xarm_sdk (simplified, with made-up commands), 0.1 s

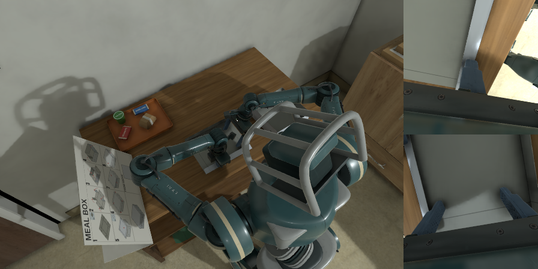R 443 -77 15, 1 43 -90, 100 -1 0, 100. L 350 54 20, 0 1 -100, -100 -2 0, 0. Base. Camera -115 317 1075, 51 -22 -83, -50 -86 -8
right.set_servo_cartesian([443.2, -76.9, 15.3, 179.9, -25.6, 89.4])
right.set_gripper_position(773)
left.set_servo_cartesian([350.1, 54.4, 20.1, 179.8, 0.8, -88.9])
left.set_gripper_position(0)
base.move(0.0, 0.0, 0.0)

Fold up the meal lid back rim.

right.set_servo_cartesian([441.9, -77.2, 7.4, 179.6, -25.1, 90.0])
right.set_gripper_position(772)
left.set_servo_cartesian([358.4, 54.1, 26.1, 179.8, 0.9, -88.9])
